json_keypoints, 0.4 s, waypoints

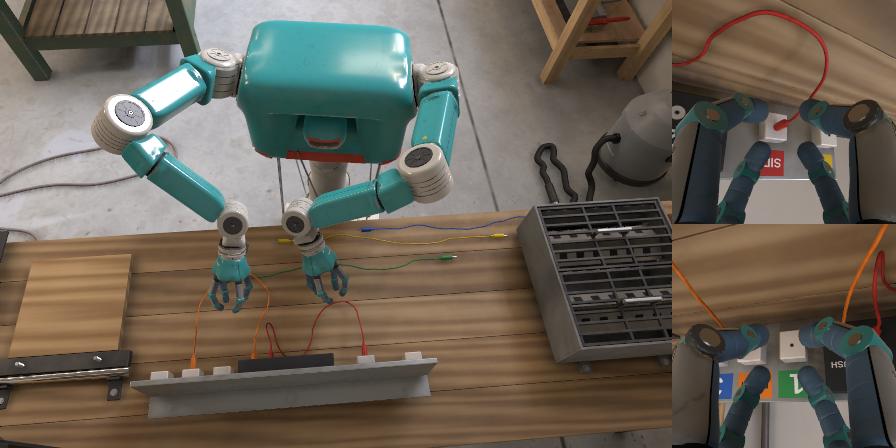R 555 -190 949, 63 -6 -77, 62 64 46, 33, tips 0 -23 123, 23 0 123, 0 24 123, -24 0 123. L 510 47 944, 52 38 -77, -85 23 -46, 33, tips 0 23 123, 23 0 123, 0 -23 123, -23 0 123. Base. Camera 911 71 2015, -48 -2 -88, -7 100 1
{"right": {"points": [479.5, -183.2, 1041.6, 538.9, -207.2, 936.6, 571.8, -173.0, 961.0], "thumb": [0.0, -23.1, 123.3], "index": [22.8, 0.0, 123.1], "middle": [0.0, 23.7, 123.1], "ring": [-23.6, 0.0, 123.2]}, "left": {"points": [448.0, 2.1, 1036.0, 487.6, 53.6, 931.6, 533.1, 41.1, 956.3], "thumb": [0.0, 23.5, 123.4], "index": [23.4, 0.0, 123.3], "middle": [0.0, -23.1, 123.1], "ring": [-23.5, 0.0, 123.2]}, "base": [0.0, 0.0, 0.000]}

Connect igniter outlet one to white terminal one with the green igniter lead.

{"right": {"points": [452.9, -161.4, 1029.1, 496.0, -209.4, 924.4, 540.5, -192.6, 948.7], "thumb": [0.0, -23.2, 123.3], "index": [22.9, 0.0, 123.1], "middle": [0.0, 23.9, 123.2], "ring": [-23.3, 0.0, 123.1]}, "left": {"points": [419.2, 79.9, 1026.8, 435.8, 142.5, 922.3, 482.5, 148.9, 947.1], "thumb": [0.0, 23.5, 122.7], "index": [23.5, 0.0, 123.3], "middle": [0.0, -23.3, 122.8], "ring": [-23.8, 0.0, 123.5]}}
